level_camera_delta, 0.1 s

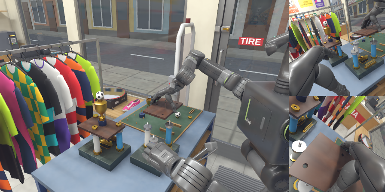R 100 476 918, 1 100 0, -82 0 57, 96, tips 16 -24 117, 21 117 118, 4 117 119, -12 116 116, -28 108 100. L 71 469 520, 8 82 56, 66 38 -65, 96, tips 15 12 123, 21 -106 124, 4 -106 125, -13 -107 122, -28 -104 102. Base. Camera 1606, 0 40 91, 100 0 0

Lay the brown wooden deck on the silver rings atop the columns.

R474503445500499500500t497516505i500483506m500492502r500492503l500500500 L500500500 B500500500
